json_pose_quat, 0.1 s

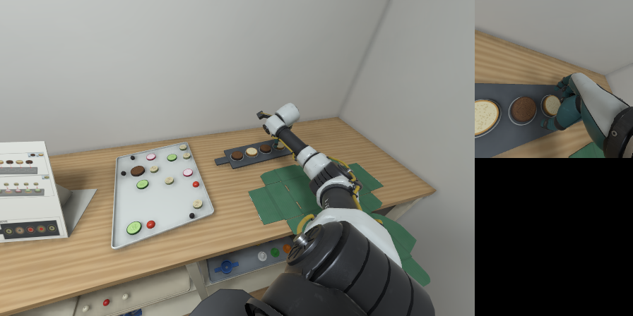R 422 -731 55, 1 0 -100, 51 -86 0, 50, tips 15 2 124, 15 91 125, 6 43 71, -10 40 63, -22 40 56. Base. Head -46 40. Camera 70 -69 586, 50 -55 -67, -72 -69 3
{"arm": {"position": [0.422, -0.731, 0.055], "rotation": [0.000, 0.965, 0.263, 0.006], "gripper": 0.050, "thumb": [0.015, 0.002, 0.124], "index": [0.015, 0.091, 0.125], "middle": [0.006, 0.043, 0.071], "ring": [-0.010, 0.040, 0.063], "little": [-0.022, 0.040, 0.056]}, "base": [0.000, 0.000, 0.000], "head": [-0.809, 0.701]}

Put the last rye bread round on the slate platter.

{"arm": {"position": [0.446, -0.687, 0.065], "rotation": [-0.006, 0.959, 0.282, 0.020], "index": [0.015, 0.092, 0.125], "middle": [0.006, 0.043, 0.073], "ring": [-0.010, 0.040, 0.065], "little": [-0.021, 0.040, 0.058]}}
